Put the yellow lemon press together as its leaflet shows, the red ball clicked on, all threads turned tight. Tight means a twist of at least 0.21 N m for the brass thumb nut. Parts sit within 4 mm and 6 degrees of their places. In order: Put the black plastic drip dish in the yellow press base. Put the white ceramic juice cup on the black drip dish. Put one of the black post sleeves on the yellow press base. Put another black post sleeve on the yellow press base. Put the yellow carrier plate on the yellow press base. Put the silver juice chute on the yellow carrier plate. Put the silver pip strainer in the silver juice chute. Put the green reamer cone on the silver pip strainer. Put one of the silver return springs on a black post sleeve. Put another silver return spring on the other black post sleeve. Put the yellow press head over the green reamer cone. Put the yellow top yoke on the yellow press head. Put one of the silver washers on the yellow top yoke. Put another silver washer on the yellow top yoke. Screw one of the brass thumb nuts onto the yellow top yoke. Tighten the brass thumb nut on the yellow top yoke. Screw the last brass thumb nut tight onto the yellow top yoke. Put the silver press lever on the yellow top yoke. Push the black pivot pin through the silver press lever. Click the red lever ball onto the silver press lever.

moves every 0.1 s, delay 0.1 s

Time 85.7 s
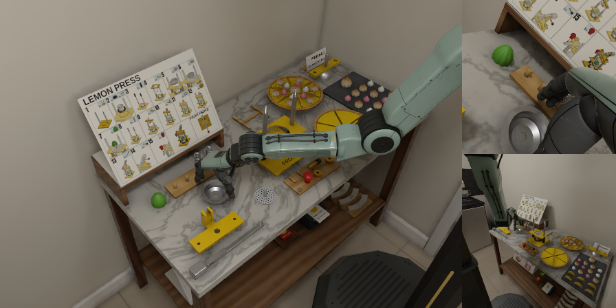C545 R485769476500600500420500560113t519490648i531622650m508622650r487548580e596691458

R500511500
R500506500
hold
hold
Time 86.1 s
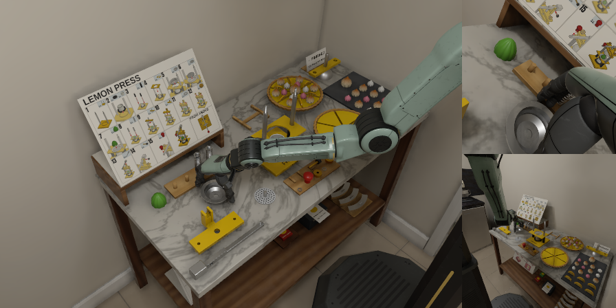C545 R485771476500600500420500560112t519491648i531622650m508622650r487548580e595691458

R501500500t500503500i500498500m500498500
Rt500507500i500495500m500495500
Rt500509500i500492500m500491500
Rt500510500i500490500m500490500
Rt500505500i500491500m500495500
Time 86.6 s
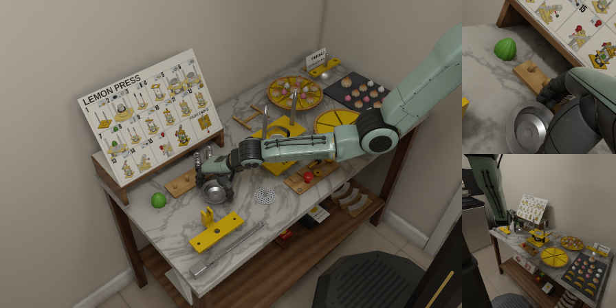C545 R485771476500600500420500560095t519499648i531614650m508614650r487548580e595691458

Rt500502500i500501500m500499500
Rt501510501i499499500m500497500r500500499
Rt501519501i499495501m500493500r500500496
Rt501524501i499490501m500489500
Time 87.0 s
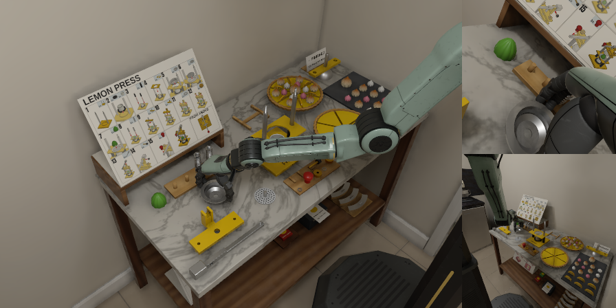C545 R485771476500600500420500560093t520501649i531614650m508613650r487548578e595691458

Rr500500496
Rt500522500i499488501m500488500r500500497
Rr500500497
Rr500501497
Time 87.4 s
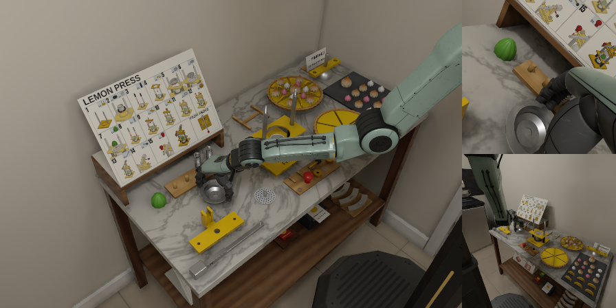C545 R485771476500600500420500560092t519502649i531613650m508613650r487548574e595691458

Rr500501497
hold
R500499500r500501497
R500493500
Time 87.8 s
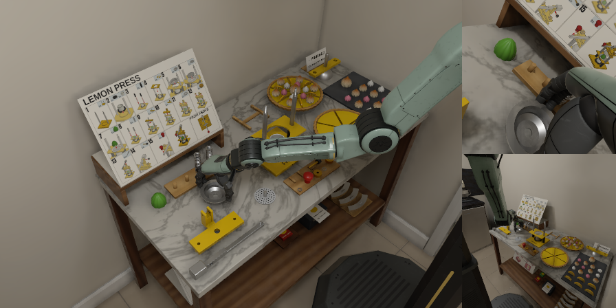C545 R485771476500600500420500560092t519502649i531613650m508613650r487550570e595691458

R500486500
R500477500r500501498
R501469501
R504463503
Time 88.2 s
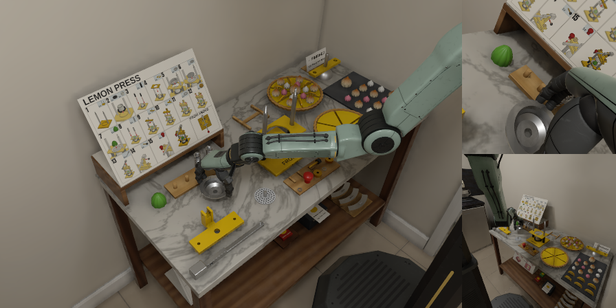C545 R485762476500600500420500560092t519502649i531613650m508613650r487551568e598692458

R509462506500500501500
R519463513501500502500
R528465518502500502500
R534467519502500502500
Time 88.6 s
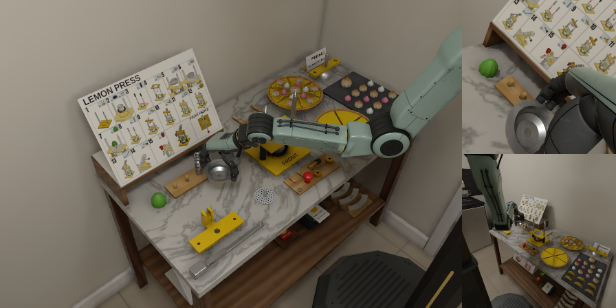C545 R493745481497600502420496560092t519502649i531613650m508613650r487551567e608696459

R536468519
R537469518501500500500
R537470516
R539470516
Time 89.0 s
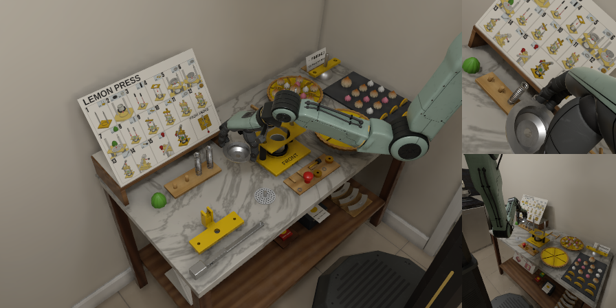C545 R511730489494600503420494559092t519502649i531613650m508613650r487551567e621700460

R539470516500500498500
R539470516499500498500
R539471515499500498500
R540472516
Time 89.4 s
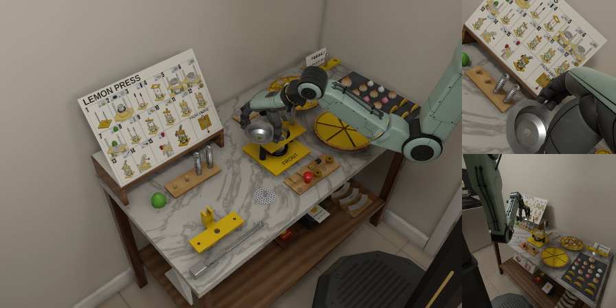C545 R526718495495600502420495559092t519502649i531613650m508613650r487551567e630701459

R540474518499500498500
R540479522499500497500
R539487526
R530504532499500498500
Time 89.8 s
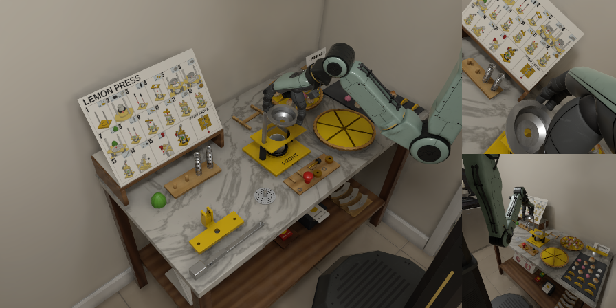C545 R544709504497600501419497559092t519502649i531613650m508613650r487551567e636702459

R519522535499500498500
R506535532
R495541527
R488544524501500499500
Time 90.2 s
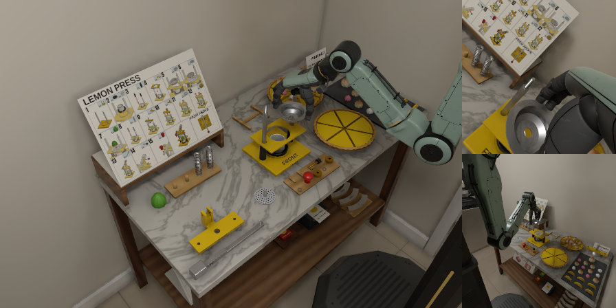C545 R547725519499600499419500559092t519502649i531613650m508613650r487551567e639702459

R486543521
R486540518
R488534515500501500500
R491525511
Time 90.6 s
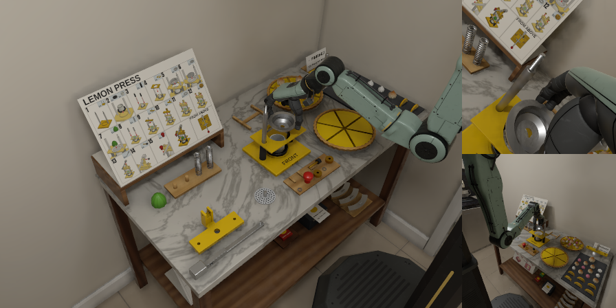C545 R542740525501600499419501559092t519502649i531613650m508613650r487551567e635702461

R494515508
R497507504
hold
hold
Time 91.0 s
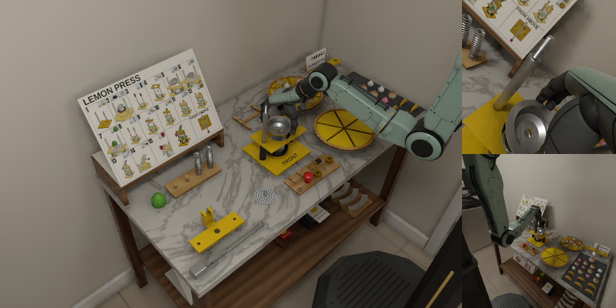C545 R540744528500600499419501559092t519502649i531613650m508613650r487551567e634702462

hold
R500501500501500500500
R501502499502500500500t499522500i500488501r500501500
R501503499502500500500
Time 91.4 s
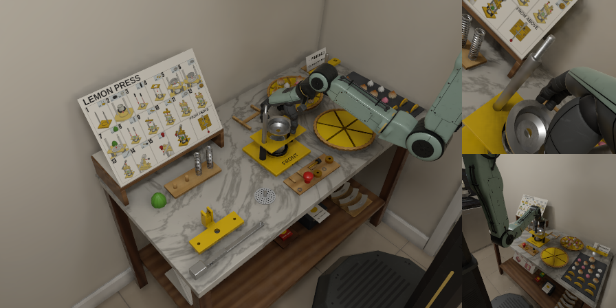C545 R541745528500600501419500559092t519502649i531613650m508613650r487551567e635702462

R500503499
R500504500
R500505500
R500505500
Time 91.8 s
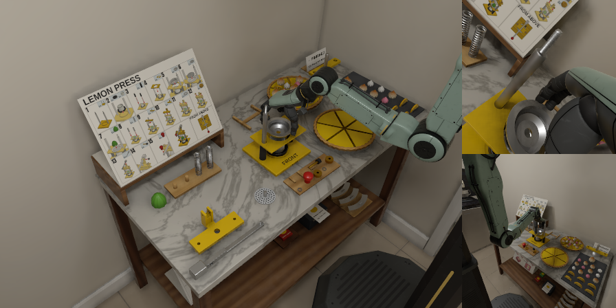C545 R541747527500600502419499559092t518502649i532613650m508613650r487552567e636702461

R500505500t502522500
R500505500
R500504500
R500504500
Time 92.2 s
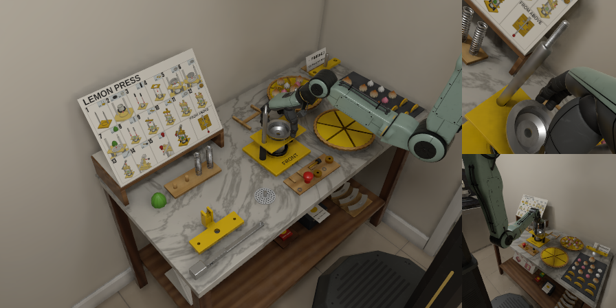C545 R541749527500600502419499559092t518502649i532613650m508613650r487552567e636702461

R500504500
R500504500
R500503500
R500502500
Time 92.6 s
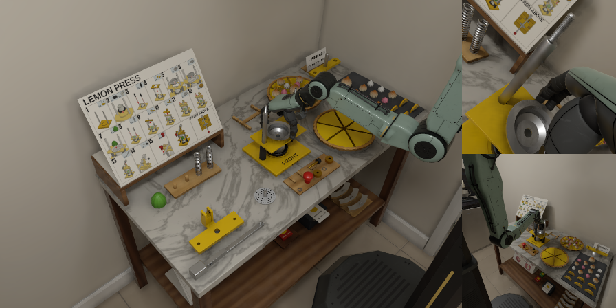C545 R541751527500600502419499559092t518502649i532613650m508613650r487552567e636702461

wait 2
R500500500t502517501i499491501m500491500
Rt501506500i499497500m500497500
Rt500499500i500501500m500501500
hold
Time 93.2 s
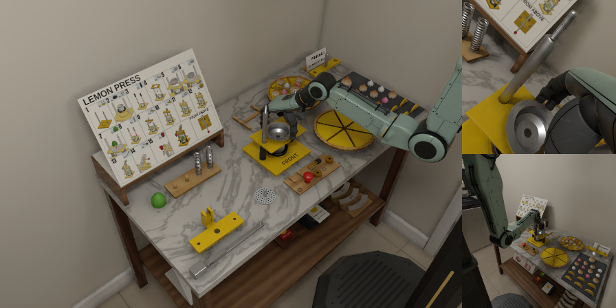C545 R541751528500600502419499559094t519500648i531614650m508614650r487552567e636702461

Ri500501500m500501500
Rt499500500i500501500m500501500
Rt500497500i500503500m500503500
Rt500491500i500506500m500507500r500498503
Rr500497507
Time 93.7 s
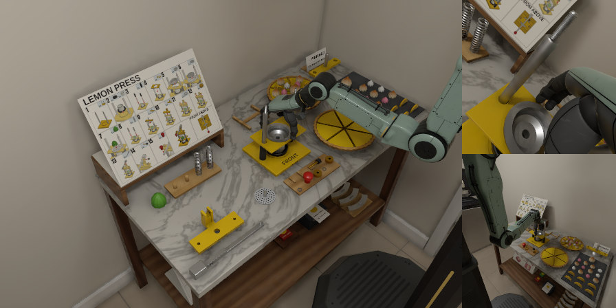C545 R541751528500600502419499559102t518496649i531618650m508618650r487551568e636702461

Rt501495500m500503500r500497508
Rr500498507
Rr500500505
Rr500500504
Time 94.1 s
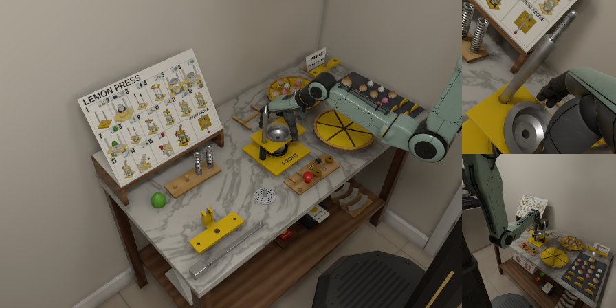C545 R541751527500600502419499559110t519491649i531621650m508621650r487548577e636702461

Rt500501500
Ri499500500
R500499500
R500494500
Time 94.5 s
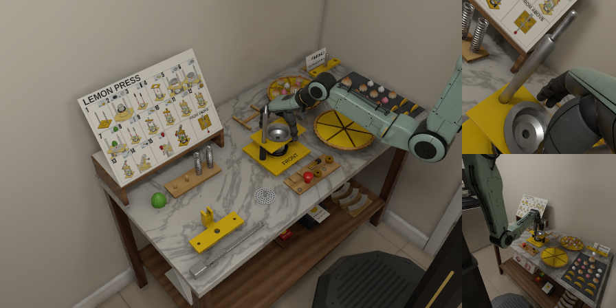C545 R541751527500600502419499559109t519492649i531621650m508621650r487548579e636702461

R501487499t500502500i500498500m500499500
R506480492499500498500t500505500i500494500m500495500
R512477482497500496500t500508500i500491500m500492500
R520483471495500493500t500510500i500490500m500490500
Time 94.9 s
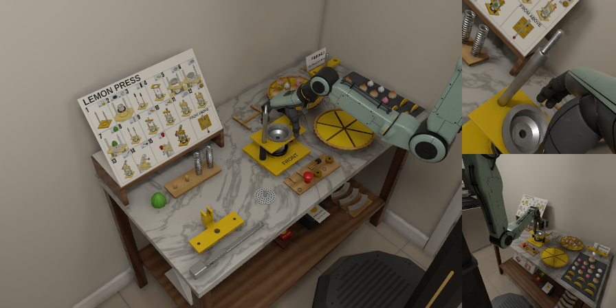C545 R543743524503600500419502559099t520497649i530615650m508616650r487548579e637702460

R525492462493500491500t500511500i500490500m500489500
R521497456492500490500t500511500i500490500m500489500
R511500453492500490500t500511500i500489500m500489500
R493503455494500492500t500510500i500489500m500489500
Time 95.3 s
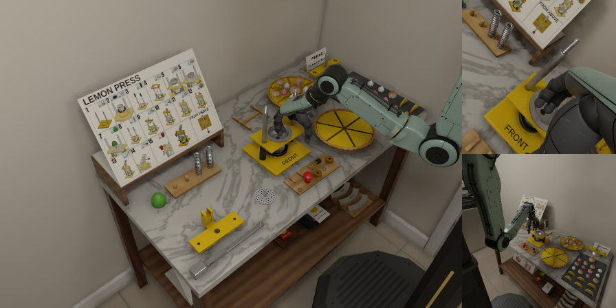C545 R552741505515598490421518558072t520511649i530602650m508603650r487548579e642702456

R477507458496500496500t500510500i500489500m500489500
R468515462499500500500t500509500i500489500m500489500
R467523466501500504500t500509500i500489500m500489500
R471529469503500507500t500509500i500489500m500489500
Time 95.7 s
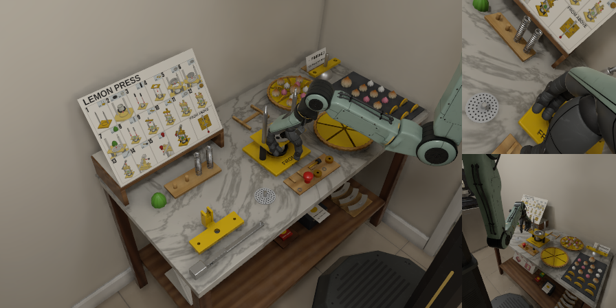C545 R538749487516598490421519558044t520523649i530586650m508587650r487548579e638702457

R474533471505500509500t500510500i500495500m500495500
R479533474506499510500t500509500i500495500m500495500
R483531478505499510500t500504500m500496500
R488524485504500508500t500500499i500499500m500499500
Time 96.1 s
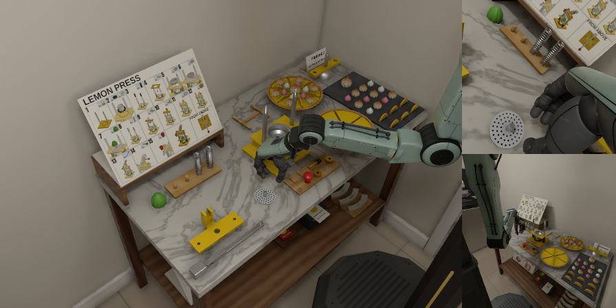C545 R529761478505600497419505559029t520532649i530580650m508581650r487548579e639702456

R493516491503500505500t500506498i500496499m500496498r500500499
R497508495501500503500t500501500i500499500m500499500r500500501
Rt500503500i500498500m500497500r500500499
R500500500t501508498i500496499m500495499r500500497
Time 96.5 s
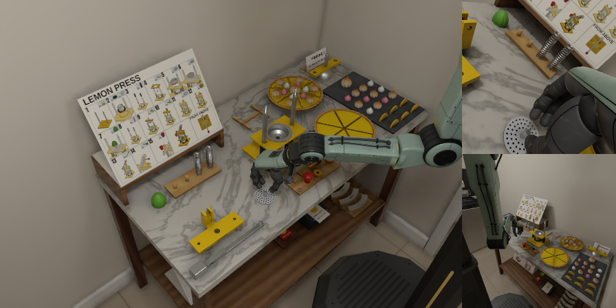C545 R527765475500600500419500559025t520534648i530578650m508578650r487548580e640702456

Rt500499500i500501500m501500500r500500501
Rr500500501
R500505501r500500502
R500510501m500502500
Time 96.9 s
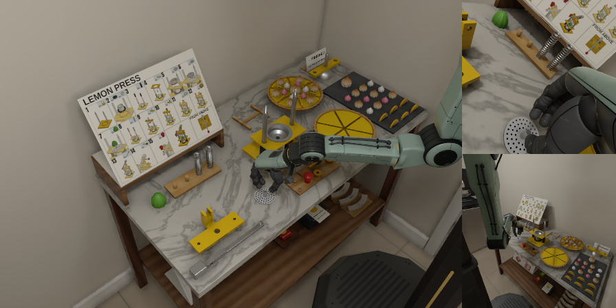C545 R527766475500600500419500559025t520534648i530579650m509578650r487548579e640702456

R500514501
R500517501
R500516500
R500511500
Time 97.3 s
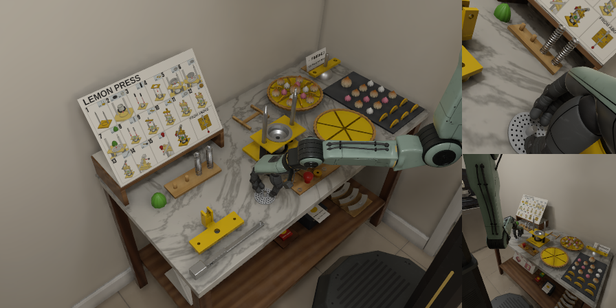C545 R527773475500600500419500559026t520534648i530579650m508579649r487548580e639702456

R500506500
hold
hold
Rt500501500i500499500m500499500
Rt500504500i500496500m500496500
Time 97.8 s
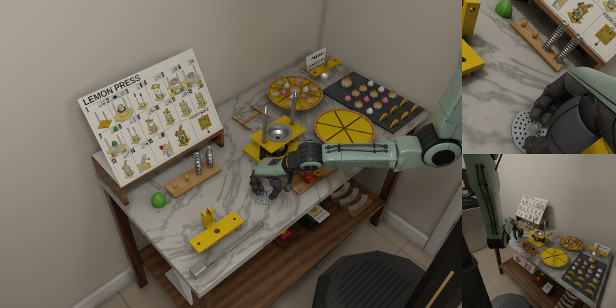C545 R527774475500600500419500559025t520534648i530578650m508579649r487548580e639702456

hold
Rt500504500i500496500m500496500
Rt500503500i500496500m500496500
Rt500503500i500496500m500496500
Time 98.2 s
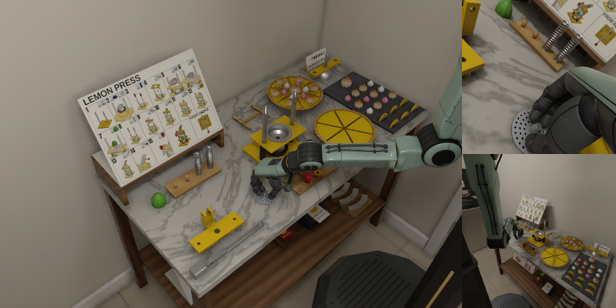C545 R527774475500600500419500559016t520538648i530574650m508574650r487548580e639702456

Rt500503500i500495500m500496500
Rt500503500i500495500m500495500
Rt500503500i500495500m500495500
Rt500503500i500495500m500495500
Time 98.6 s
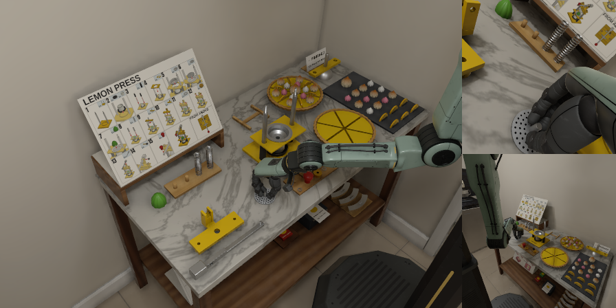C545 R527774475500600500419500559006t520542648i531567650m508568650r487548580e639702456

Rt499503500i500495500m500495500
Rt499499500m499500500
Rt500503499i500499499m499499499r500500499
Rt501506498i499499498m500498498r500500496
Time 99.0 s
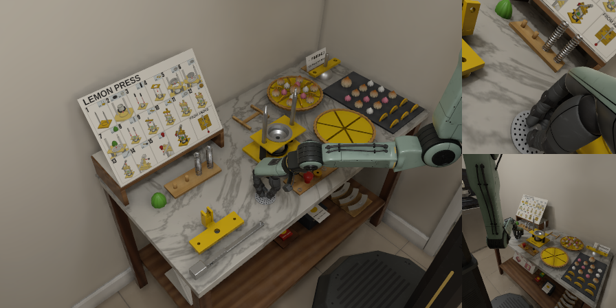C545 R527774475500600500419500559004t519542648i531564650m508566650r487548579e639702456

Rt501505498i499500499m500499499
Rt500504500i500499500m500498500r500500496
Rt500503500i500498500r500500497
Ri500497499r500501497
